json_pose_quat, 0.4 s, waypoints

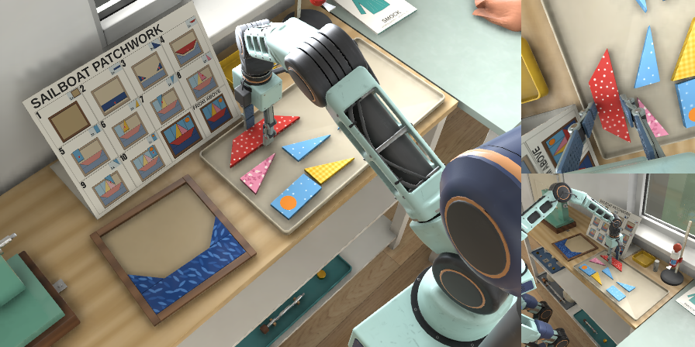R 627 -37 37, 0 0 -100, -100 -9 0, 52. Base. Camera -101 482 1177, 45 -33 -83, -59 -80 -1
{"arm": {"position": [0.627, -0.037, 0.037], "rotation": [0.003, 0.739, -0.674, 0.001], "gripper": 0.052}, "base": [0.000, 0.000, 0.000]}

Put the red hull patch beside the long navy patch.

{"arm": {"position": [0.619, -0.018, 0.055], "rotation": [0.001, 0.799, -0.601, 0.001], "gripper": 0.049}}
